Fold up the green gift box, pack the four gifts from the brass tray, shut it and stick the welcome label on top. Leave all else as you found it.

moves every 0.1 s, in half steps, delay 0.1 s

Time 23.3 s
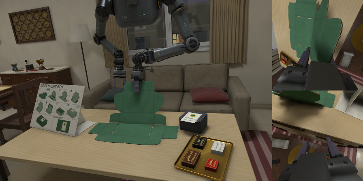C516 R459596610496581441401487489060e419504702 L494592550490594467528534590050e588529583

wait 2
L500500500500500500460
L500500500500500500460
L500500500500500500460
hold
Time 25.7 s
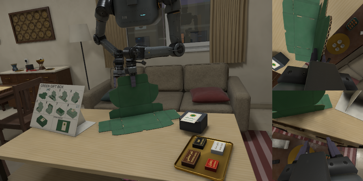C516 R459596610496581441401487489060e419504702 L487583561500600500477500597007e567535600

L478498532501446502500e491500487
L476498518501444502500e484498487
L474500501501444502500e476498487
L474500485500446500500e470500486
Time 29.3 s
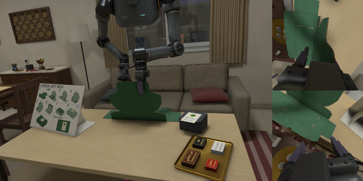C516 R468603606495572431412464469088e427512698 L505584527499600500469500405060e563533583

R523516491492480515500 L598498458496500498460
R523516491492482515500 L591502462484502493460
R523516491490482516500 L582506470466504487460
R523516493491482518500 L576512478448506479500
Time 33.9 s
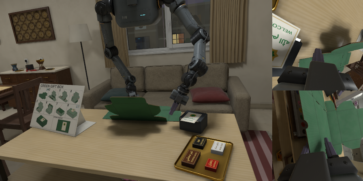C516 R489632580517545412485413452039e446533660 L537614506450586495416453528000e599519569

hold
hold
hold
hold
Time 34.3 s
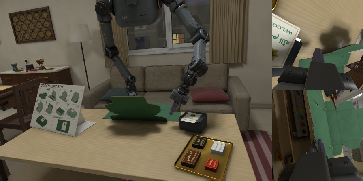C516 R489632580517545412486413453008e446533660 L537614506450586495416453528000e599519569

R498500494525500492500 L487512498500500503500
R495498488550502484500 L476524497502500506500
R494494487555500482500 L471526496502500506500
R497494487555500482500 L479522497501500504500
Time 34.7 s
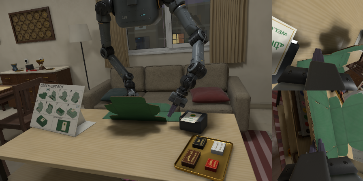C516 R488631579520562424479427435008e437532663 L533618506447585496418450527000e596520567

R498496488554500480500 L483520501501500504500
R498496488556500479500 L483520504
R497498490557500480500 L480518504500500503500
R495500488555500482500 L483518504
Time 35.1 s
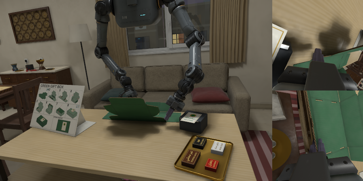C516 R488630576529584454471462412008e426531660 L529622506445583496419448527000e590521565

R495502488555502482500 L485516507501500502500
R494502490553502482500 L487514506
R495502494535502489500 L493508504
L496502501
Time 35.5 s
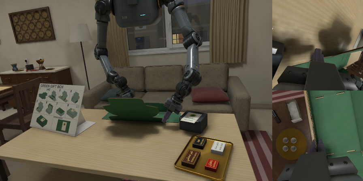C516 R487630573540591487468500405008e427533647 L526625507444583497420447527000e586522564

R501502504
hold
L502500506
L509504532498498501500
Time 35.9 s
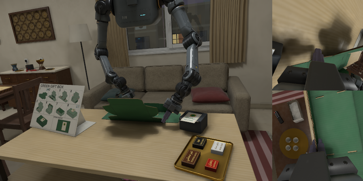C516 R487630574541591489468503405007e428534645 L526626507444583497420447527000e585522564

L515506564496498501500
L514506585496498501500
L503500584494496502500
L488490566489494499500
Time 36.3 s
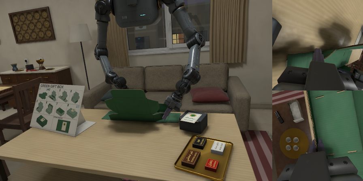C516 R487630574541591489468503405008e428534645 L528626520443582493420447527000e594524576

L473488557485492497500
L459492551482492494500
L453500543479492491500
L445512531480492488500
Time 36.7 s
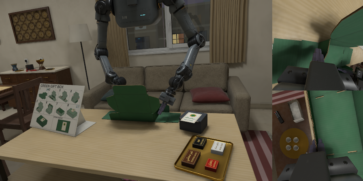C516 R487630574541591489468503405007e428534645 L521624532447582480416453528000e600526593

L443522520480492486500
L445520500483494486500
L449516483488498489500
L452510465494500492500
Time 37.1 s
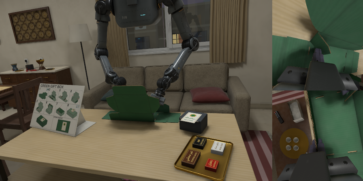C516 R487630574541591489468503405007e428534645 L510628535456583466411465530000e592530601

L460502468498500494500
L489472509e511496504
L523440551502500496500
L545426562511504491500
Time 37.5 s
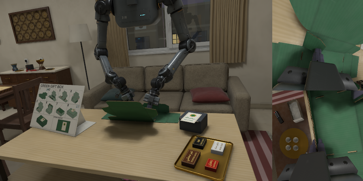C516 R486630574541591489468503405007e428534645 L504624533459584464410469530000e587532599

L548426551517506486500
L566452549520508486500
L586484561522508489500
L598500566522506492500
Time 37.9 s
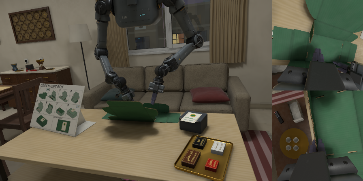C516 R487630574541591489468503405007e428534645 L517611546466591477409474531000e601526606

L597506565520506493500
L586518558520506493500
L570532545519506494500
L538556520515504495500
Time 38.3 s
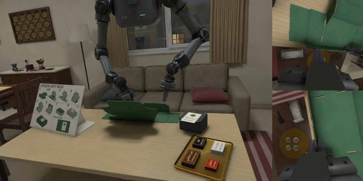C516 R487630574541591489468503405007e428533645 L537614559470595493409474531000e613518610

L506570492510502497500
L482548460506502498500
L472514440
L459500443502500499500
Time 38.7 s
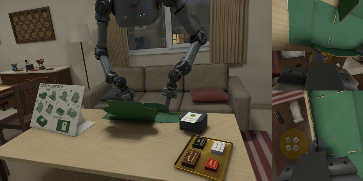C516 R487630573541591489467503406007e428534645 L537625553472596500409474531000e605524602

L444498459504500499500
L432498479506502498500e446524462
L429498497506502498500
L435500519509502498500
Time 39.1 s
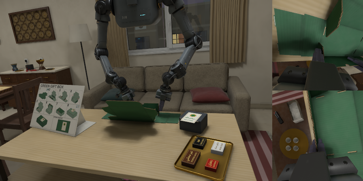C516 R487630573541591489467503406007e428534645 L525625547474596503408474531000e596528596

L442500536509502498500
L459500551
L479494555499500498500
L496458520489498496500
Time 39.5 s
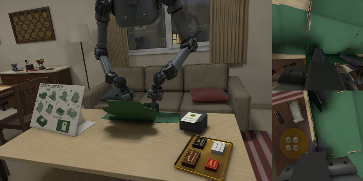C516 R487630574541591489468503405007e428534645 L514625556475597508408474531000e589531596

L504420471479496491540
L512422440481498487540
L513446429490502485540
L510468423501506486540
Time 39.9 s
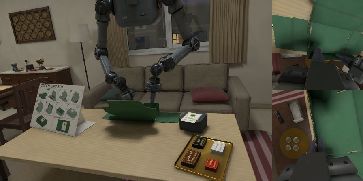C516 R487630574541591489468503405007e428534645 L515610549482598496407485532000e593529599

L508480420510508487540
L508486417514508486535
L506486424514506486500e417500421
L504490455508504491500
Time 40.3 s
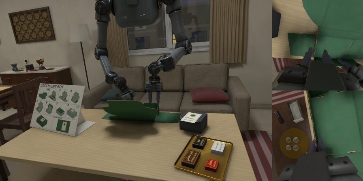C516 R487630574541591489468503405007e428534645 L517606531493600503407492536044e577533588

hold
hold
hold
L504524502497504505500
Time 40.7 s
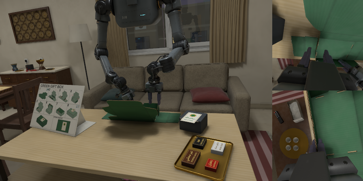C516 R487630574541591489468503405007e428534645 L517605528495600505407494537044e571532581

L508548506495508510500
L506558508495508507500
L497558503
L494556502
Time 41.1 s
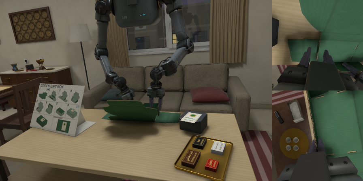C516 R487630574541591489468503405007e428534645 L518615529491600503410491542044e578531581

L496552501
L497532500
hold
hold
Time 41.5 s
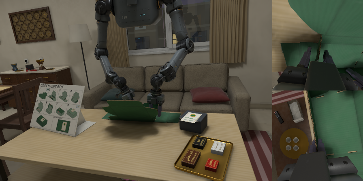C516 R487630574541591489468503405007e428534645 L517624529491600503410491542044e578530579

L501500502500500500460
L501500502500500500460
L500500500500500500460
L500500500500500500461
hold
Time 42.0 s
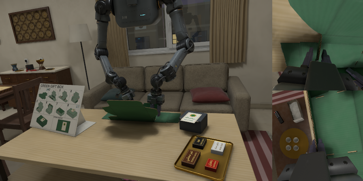C516 R487630574541591489468503405007e428534645 L518624529491600502410491542024e578530579

hold
hold
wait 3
L495504504485486497500
L491508508469474495500
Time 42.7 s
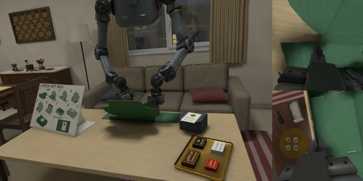C516 R487630574541591489468503405007e428534645 L517624529491600502410491542007e578530579

L492510515465470493500
L492512515466470494500
L492512515466470494500
L495512515466472497500
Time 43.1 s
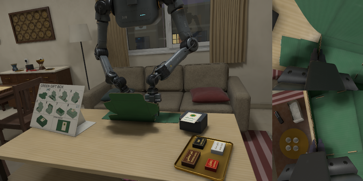C516 R487630573541591489468503405008e428534645 L515625531498597476403504523007e586529584

L498514513464482504500
L502518512459492511500
L503518510458496512500e474504488
L503516510461498512500e463510503
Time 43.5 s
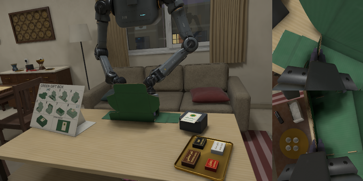C516 R487630574541591489468503405008e428534645 L515628534500586449400504507007e585529579

L501512504475500508500
L500510500
hold
hold
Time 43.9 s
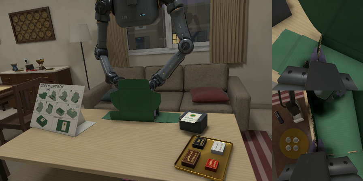C516 R487630574541591489468503405008e428533645 L515630535496575434400500505007e579530580

R500500500500500500500
hold
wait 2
R500500500500500500523
hold
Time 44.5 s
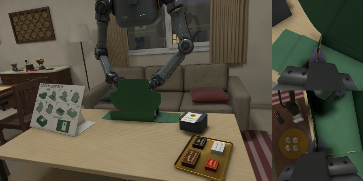C516 R487630574541591489468502405007e428533645 L515630535496575434400500505007e579530580

hold
hold
hold
hold
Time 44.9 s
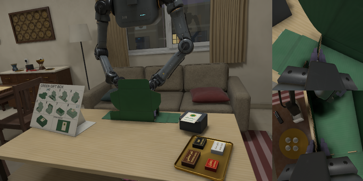C516 R487630574541591488468502405030e428533645 L515630535496575434400500505007e579530580

R498496501
R498460501503500500500
R497416500502500499470
R476412499496508495500
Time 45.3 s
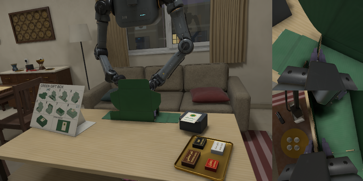C516 R487620574541591489468503405030e426533648 L515630535496575434400500505007e579530580

R446434501489520493500
R418458502482532489500
R397474499479542484500
R387484499476544484500
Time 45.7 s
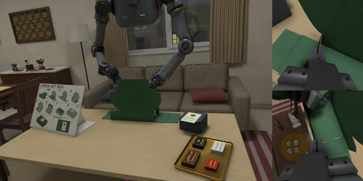C516 R473610574543586473451497413001e419529659 L515630535496575434400500505007e579530580

R387486497477544483500e481462579
R400492488487548479500
R417502473504550473500
R439512453523554465500
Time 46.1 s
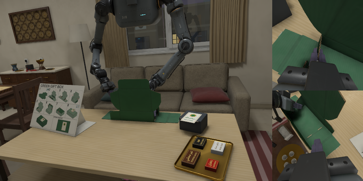C516 R450608572541575448423498436000e414522675 L515630535496575434400500505007e579530580

R451520437538558455500
R463524429544558450500
R467526428547556450500
R476526431546554453500
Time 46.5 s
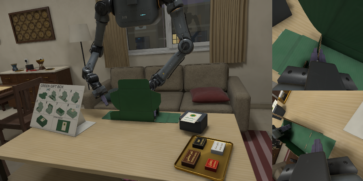C516 R440612557545575451411540480000e417528662 L515630535496575434400500505007e579530580

R482528436543550458500
R505538451536536477500
R530548467526518499500
R546546495516508510500
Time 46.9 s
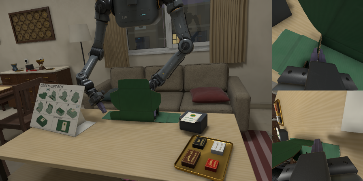C516 R439620544548577458423560522000e420531639 L515630535496575434400500505007e579530580

R548536517507504515500
R545522540500504513500
R544508555494506508500
R550502552487508509500
